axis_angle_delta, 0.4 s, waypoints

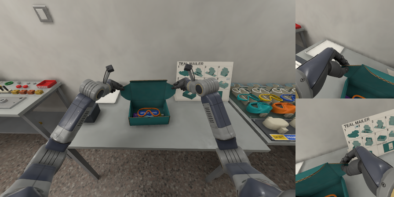R 661 -186 192, 46 61 -65, 82 -58 4, 0, tips 14 39 124, 24 49 125, 7 54 126, -10 42 56, -22 42 51. L 656 131 194, 47 -60 -65, -80 -59 -3, 0, tips 13 -38 124, 23 -49 125, 5 -53 126, -10 -42 56, -22 -42 51. Base. Head -2 38. Camera 120 -4 539, 78 -3 -62, -4 -100 0

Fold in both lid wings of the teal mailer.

right position: -2.1 1.9 -0.2; rotation: 0.03 0.02 -1.00 16.0; thumb: 0.5 1.9 -0.8; index: -0.2 -0.7 -0.3; middle: -0.2 -1.4 -0.7; ring: 0.0 0.1 -0.1; little: 0.0 0.0 0.0
left position: -2.1 -1.8 -0.2; rotation: -0.04 0.03 1.00 16.4; thumb: 0.4 -2.0 -0.8; index: -0.2 0.9 -0.4; middle: 0.0 1.3 -0.7; ring: 0.0 -0.1 -0.1; little: 0.0 0.0 0.0
base: 0.0 0.0 0.0
